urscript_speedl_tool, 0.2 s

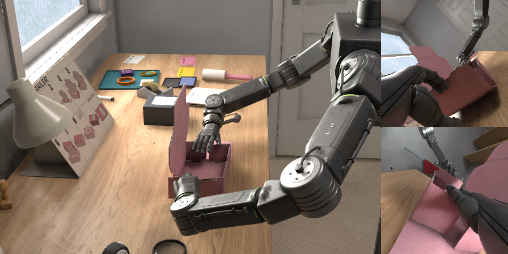R 56 825 1518, 3 86 -52, -31 -48 -82, 25, tips 47 87 62, 22 120 82, 4 129 86, -14 121 82, -34 103 72. L -12 756 1188, -2 76 65, 3 65 -76, 50, tips 13 -8 105, 20 -71 105, 5 -71 105, -8 -34 56, -18 -33 50. Base. Camera 1590, -1 43 90, 100 2 0

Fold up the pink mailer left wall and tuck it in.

speedl(in_tool([0.000, 0.000, 0.000, 0.00, 0.00, 0.00]), a=5) # right
rq_move(176) # right
set_thumb([0.000, 0.000, 0.000]) # right
set_index([0.000, 0.000, 0.000]) # right
set_middle([0.000, 0.000, 0.000]) # right
set_ring([0.000, 0.000, 0.000]) # right
set_little([0.000, 0.000, 0.000]) # right
speedl(in_tool([0.027, -0.057, 0.128, 0.25, -0.01, 0.00]), a=5) # left
rq_move(96) # left
set_thumb([0.000, 0.000, 0.000]) # left
set_index([0.000, 0.000, 0.000]) # left
set_middle([0.000, 0.000, 0.000]) # left
set_ring([0.000, 0.000, 0.000]) # left
set_little([0.000, 0.000, 0.000]) # left
set_base([0.000, 0.000, 0.00])
